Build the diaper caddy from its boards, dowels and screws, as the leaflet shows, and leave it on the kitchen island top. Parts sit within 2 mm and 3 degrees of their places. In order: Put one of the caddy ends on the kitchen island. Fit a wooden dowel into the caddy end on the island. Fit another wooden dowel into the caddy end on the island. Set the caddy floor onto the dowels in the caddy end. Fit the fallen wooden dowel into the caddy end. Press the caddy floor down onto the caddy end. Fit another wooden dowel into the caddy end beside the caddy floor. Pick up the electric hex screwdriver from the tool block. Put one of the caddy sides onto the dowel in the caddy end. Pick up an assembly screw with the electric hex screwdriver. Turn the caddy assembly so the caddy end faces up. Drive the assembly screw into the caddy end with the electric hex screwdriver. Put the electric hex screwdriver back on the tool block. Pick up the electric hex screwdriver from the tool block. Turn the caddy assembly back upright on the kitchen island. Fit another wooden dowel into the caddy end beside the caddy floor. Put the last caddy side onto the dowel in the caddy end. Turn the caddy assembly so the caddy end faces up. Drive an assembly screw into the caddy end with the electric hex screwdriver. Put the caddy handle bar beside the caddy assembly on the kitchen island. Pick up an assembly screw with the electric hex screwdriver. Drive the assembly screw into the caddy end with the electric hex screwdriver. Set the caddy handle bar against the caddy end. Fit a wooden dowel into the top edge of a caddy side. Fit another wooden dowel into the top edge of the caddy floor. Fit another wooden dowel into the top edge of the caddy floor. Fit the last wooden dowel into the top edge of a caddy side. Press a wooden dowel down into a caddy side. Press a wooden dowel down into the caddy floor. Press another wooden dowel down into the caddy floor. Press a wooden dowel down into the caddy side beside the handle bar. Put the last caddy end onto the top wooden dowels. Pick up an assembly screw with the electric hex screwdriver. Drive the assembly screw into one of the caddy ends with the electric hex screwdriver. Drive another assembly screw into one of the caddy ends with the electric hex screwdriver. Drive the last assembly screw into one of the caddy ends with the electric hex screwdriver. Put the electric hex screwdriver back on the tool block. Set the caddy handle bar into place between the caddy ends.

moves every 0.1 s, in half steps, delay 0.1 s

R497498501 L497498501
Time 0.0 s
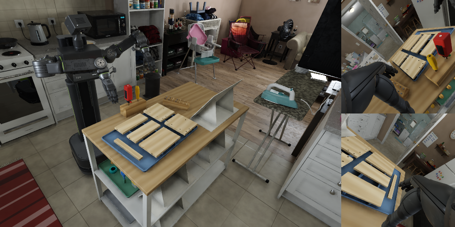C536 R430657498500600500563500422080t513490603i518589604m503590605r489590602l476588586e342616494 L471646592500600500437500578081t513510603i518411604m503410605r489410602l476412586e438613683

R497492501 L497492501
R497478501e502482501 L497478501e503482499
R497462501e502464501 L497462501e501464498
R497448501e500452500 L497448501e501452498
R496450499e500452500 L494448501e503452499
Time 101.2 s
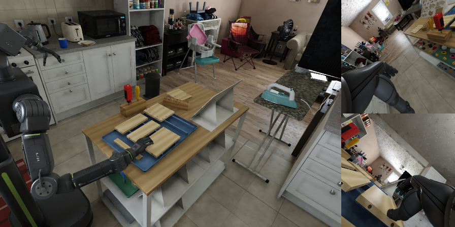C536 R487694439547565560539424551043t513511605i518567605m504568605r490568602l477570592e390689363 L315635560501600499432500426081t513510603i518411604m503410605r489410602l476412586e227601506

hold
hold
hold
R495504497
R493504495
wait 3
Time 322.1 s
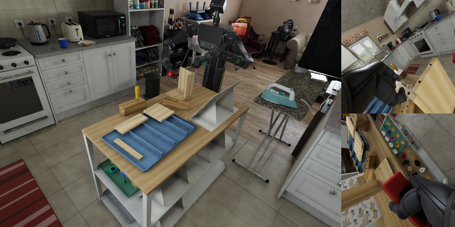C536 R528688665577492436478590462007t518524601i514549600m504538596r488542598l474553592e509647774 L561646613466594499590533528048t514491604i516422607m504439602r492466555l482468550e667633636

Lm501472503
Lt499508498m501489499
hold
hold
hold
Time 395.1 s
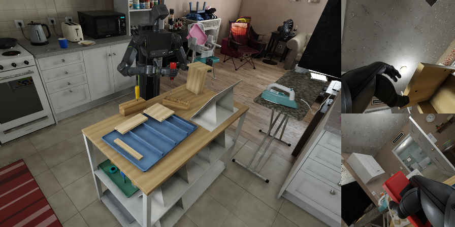C536 R526643591588504548548483414004t519526601i515548597m504538594r489541597l474553592e418667632 L597659678469498405500600498044t513489605i520432605m505433605r491466555l482467550e555697762

L499500502
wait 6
Lt503499500i500498500
Lt523487499i500490500m500491501r500500502
Lt541468489i502465491m500473500r499494526l500500511
Lt543450475i502456482m499454492r496461545l494485532
Lt521441463i501464481m499453484r494424532l486450533
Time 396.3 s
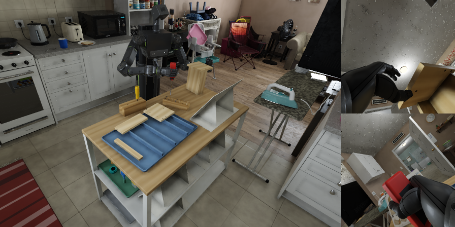C536 R526643591588504548548483414004t519526601i515548597m504538594r489541597l474553592e418667632 L597659678469498405500600498046t543472601i521411603m505416607r492467569l482468556e555697762

Lt497450465r494420505l482435514
Lt487470479i500492493r498447485l488444491
Lt493489491i500497497m500493494r500481488l496479491
Lt495502502i495514512m499511508r500498498l500494496
Lt494515509i492542523m499551514r502533514l501512507
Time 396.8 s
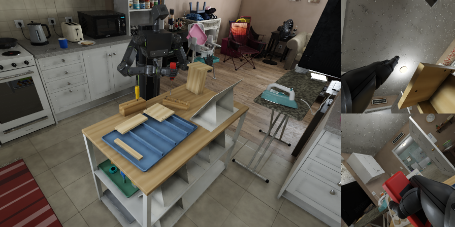C536 R526643591588504548548483414004t519526601i515548597m504538594r489541597l474553592e418667632 L597659678469498405500600498024t551415563i522383585m504375590r485383586l466403577e555697762

Lt486527511i493567520m500582492r504572502l509546506
Lt477537505i497559510m502573464r506577473l514561487
Lt476534496i500540499m504539458r505550458l513550468
Lt481522496m503510479r503517465l510522467
Lt490511496i500508498m500502494
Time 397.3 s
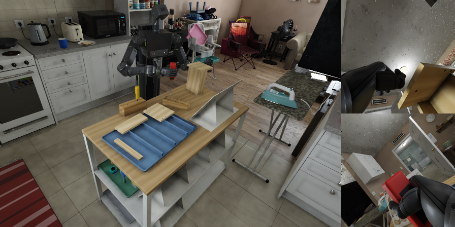C536 R526643591588504548548483414004t519526601i515548597m504538594r489541597l474553592e418667632 L597659678469498405500600498000t526454571i514455606m505463566r491465565l480466562e555697762

Lt496504498m500501497r500501495
R508494506500500500500 L498492503502502497500t499502498i500502500l500500498
R531490512504498501500 L498480503509506494500t499501499i500502499m500500498r500500499e528484519
R558480525506496502500 L503466517520506489500t499501499e542474534
R584468541508494503500 L519458542532502486500e547464555
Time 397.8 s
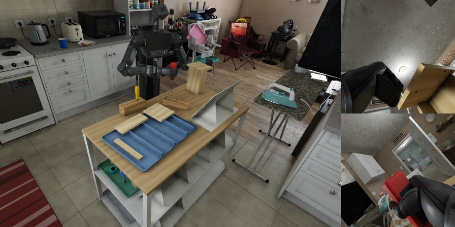C536 R529642592587503549549484414004t519526601i515548597m504538594r489541597l474553592e421666631 L596658678467502406502600501000t519462568i514460604m505464562r492466556l481467551e559695765

R597454553506494502500 L526452557542498481500t499500500e553450571
R601442558506492499500 L518442554548498477500t499500500e565430582
R599432557502494497500 L496438527550504476500
R596424552502494494500 L470440494548514477500
R592418547500496493500 L447452464548522480500
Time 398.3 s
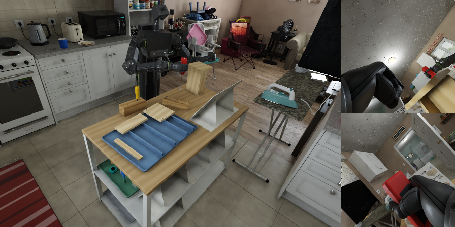C536 R550632602585500553553487416004t519526601i515548597m504538594r489541597l474553592e436657625 L600648687469536412517593533000t518463568i515462604m505464562r492466556l481467551e573681779

R588412541501498491500 L434472444547528481500
R585408542501500491500e578426489 L430490437547530484500
R584406544504502491500e578418493 L429506434545532485500
R583406548506502492500e581424503 L429512431543530484500
R583410552507500493500e591446517 L429512427540530481500e551442412
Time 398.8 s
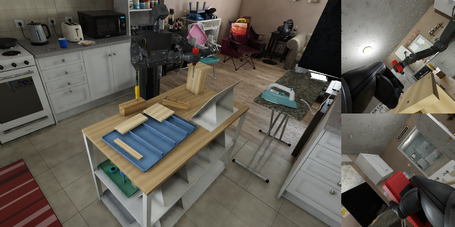C536 R569614611583494555553485417004t519526601i515548597m504538594r489541597l474553592e453643624 L586645675460568438538574556000t518463568i515462604m505464562r492466556l481467551e588663773

R583418562508500496500e599468529 L426508427538528477500e541452395
R581428573506498499500 L422502427535528473500e530462382
R576446587502498504500 L416498432532526471500e520464383
R570468599494494508500 L408496439528522471500e516456392
R558490603489492512500 L411500453523514477500e511454420
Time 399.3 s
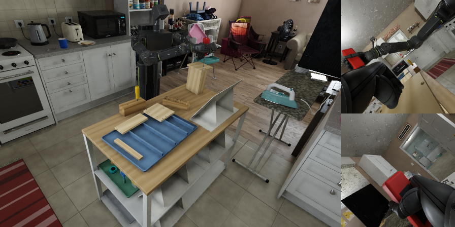C536 R588599626582491556555488418004t519526601i515548597m504538594r489541597l474553592e472637630 L571648661464587468561548563000t518463568i515462604m505464562r492466556l481467551e595653751

R542506594484490513500 L424508476521504488500
R528510575485490511500 L449512496517496497500
R517506556487492508500 L474512509513492499500
R510498538489496505500 L493508510508492498500
hold
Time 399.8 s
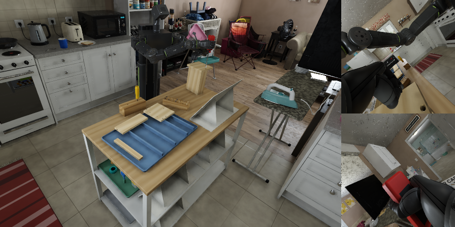C536 R596601643578502562562484423004t519526601i515548597m504538594r489541597l474553592e479634634 L560650658470593481564535568000t518463568i515462604m505464562r492466556l481467551e596649747

L499500502503498499500
L496498499
hold
hold
hold
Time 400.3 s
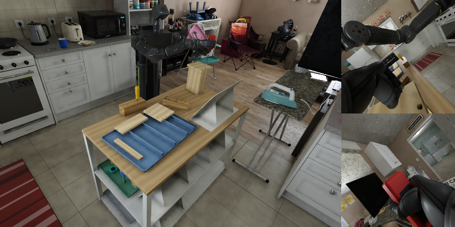C536 R597600644578504562562483423004t519526601i515548597m504538594r489541597l474553592e479634635 L560651658471594482563533570000t518463568i515462604m505464562r492466556l481467551e596649747

hold
hold
L494500501
R492498502 L493500500
hold
R492496502
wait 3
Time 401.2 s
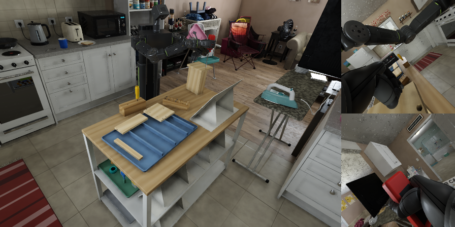C536 R596600644578504562562483423004t519526601i515548597m504538594r489541597l474553592e479634634 L559651658471594482563533570000t518463568i515462604m505464562r492466556l481467551e596649747

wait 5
L496504499
L497510498
L497514498
R495496504498500499500 L498514499
L497514501
L497514501
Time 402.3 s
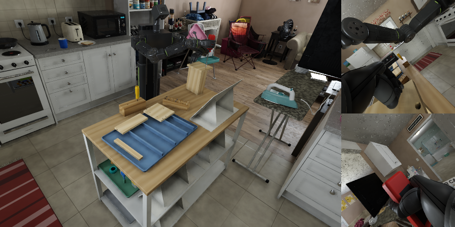C536 R596600644578504562562483423004t519526601i515548597m504538594r489541597l474553592e479634634 L560653658471594482563533570000t518463568i515462604m505464562r492466556l481467551e595650747

L496516502
R493498503 L496518502
L497526501
L497532501i500498501
Li500498501
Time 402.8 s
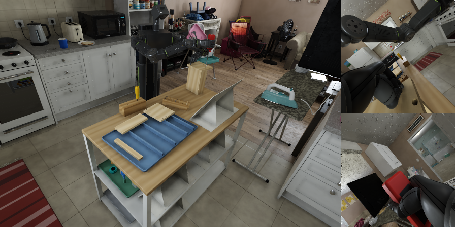C536 R596600645578504562562482423004t519526601i515548597m504538594r489541597l474553592e479634634 L560655658470594481563534570000t518463568i514460604m505464562r492466556l481467551e595651748

R501500498500500500500
L498532496504500498500
L498530496i501508498
R499498497 Li501511497
Li501514496
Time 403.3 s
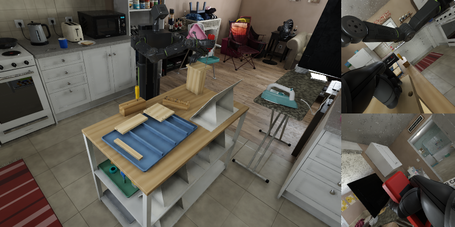C536 R596600645578504562562482423004t519526601i515548597m504538594r489541597l474553592e479634635 L559655658470593480563535569000t518463568i513447608m505464562r492466556l481467551e595652748

Li502518495
Li502521494
Li503522493
R501500496 Li503523493
R505502493 Li504522493
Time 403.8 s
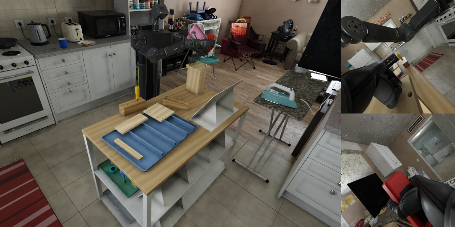C536 R595600645578504562562482423004t519526601i515548597m504538594r489541597l474553592e479634635 L559655658470593479563536569000t518463568i513450607m505464562r492466556l481467551e595652748

R506502492 Li504520492
Li503517493
hold
hold
Li502510495
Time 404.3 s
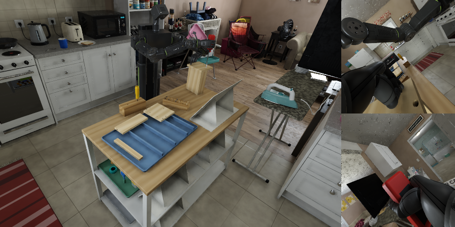C536 R596600644578504562562482423004t519526601i515548597m504538594r489541597l474553592e479634635 L560655658470593480563535569000t518463568i515463604m505464562r492466556l481467551e595651748

Li502510495
hold
Li502508496
Li502507496
Li501505497
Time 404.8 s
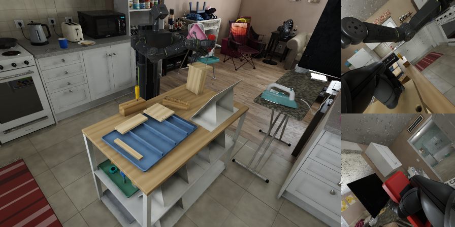C536 R596600644578503562562482423004t519526601i515548597m504538594r489541597l474553592e479634635 L559655658471594481563534570000t518464568i517471600m505464562r492466556l481467551e595651748

Li500498501
Li499495504
Li498490508
Li497489509
L501526496i496485511
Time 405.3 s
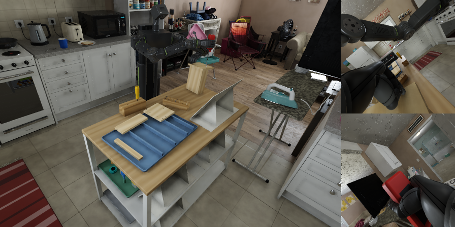C536 R596600644578504562562482423004t519526601i515548597m504538594r489541597l474553592e479634635 L559655658472594482563532570000t518465568i518478593m505464562r492466556l481467551e595651748

L499526494i496480510
L496524492i495481508
L494522491i497485505
L494516491i498491502
L494514491i498492502
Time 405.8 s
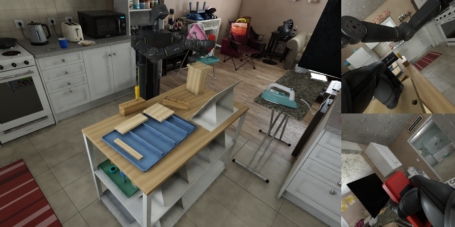C536 R596600644578504562562482423004t519526601i515548597m504538594r489541597l474553592e479634635 L559655657471594482563533570000t518463568i514457605m505464562r492466556l481467551e595651747

L495510489i498496501
L495506489
L497506491i500503499
L496504495i500505499
Li500505499
